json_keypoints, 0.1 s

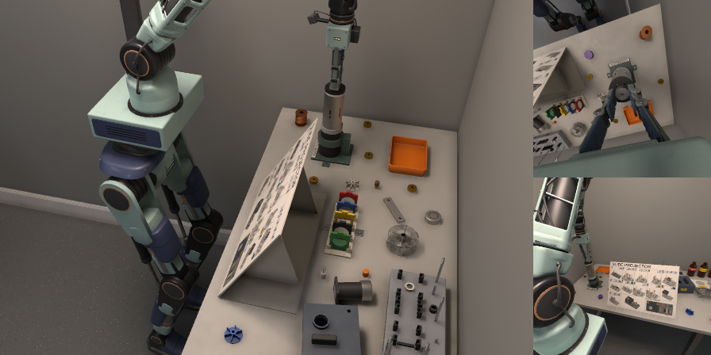R 476 238 265, 0 0 -100, -2 100 0, 26. Base. Camera 697 -1123 1109, -22 71 -66, 95 30 0
{"arm": {"points": [476.3, 237.6, 384.8, 476.9, 215.0, 264.7, 475.9, 261.3, 264.9]}, "base": [0.0, 0.0, 0.000]}

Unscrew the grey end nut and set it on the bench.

{"arm": {"points": [476.3, 237.7, 383.3, 476.6, 207.9, 263.2, 476.3, 268.4, 263.4]}, "base": [0.1, 0.2, 0.000]}
